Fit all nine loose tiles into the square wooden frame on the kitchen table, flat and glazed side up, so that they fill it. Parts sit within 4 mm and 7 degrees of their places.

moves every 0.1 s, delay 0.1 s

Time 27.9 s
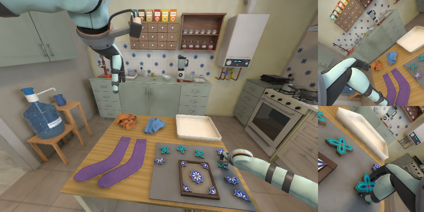C529 R598651348500600500528500596036t513516604i517564605m504565605e628585262 L472524326500600500514500401081t513510603i518411604m503410605e415497262

Rt501515497
Ri500490498
Rt501516497
hold
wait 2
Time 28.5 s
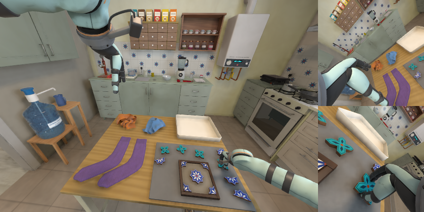C529 R598651348500600500528500596035t513516604i517562605m504564605e628585262 L472524326500600500514500401081t513510603i518411604m503410605e415497262

hold
R501501499
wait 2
R502495499
R501489499
R497482498500502500500
R490477497500504500500
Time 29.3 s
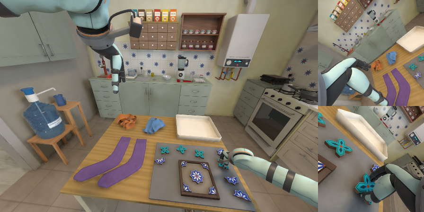C529 R598647348500600500529500596035t513516604i517562605m504564605e629583262 L472524326500600500514500401081t513510603i518411604m503410605e415497262

R475480494500508500500
R460487492500512501500
R452494491500514501500
R449498491500515500500
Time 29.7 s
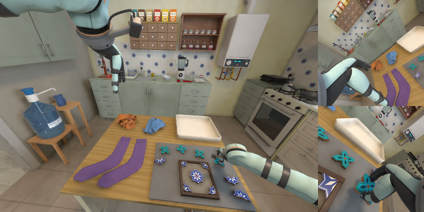C529 R584640346500600500542500591035t513516604i517562605m504564605e624588268 L471524326500600500514500401081t513510603i518411604m503410605e415497262

R449500491500516500500e459533534
R449500490500516500500e452532534
R449500490500515499500e446532530
R451502491500514499500e443530525
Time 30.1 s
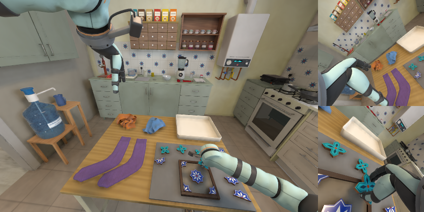C529 R560640342499600500563500578035t513516604i517562605m504564605e606602279 L472524326500600500514500401081t513510603i518411604m503410605e416497261

R462505493500512500500e451523518
R476506494500508500500
R490506496500504500500
R499505498
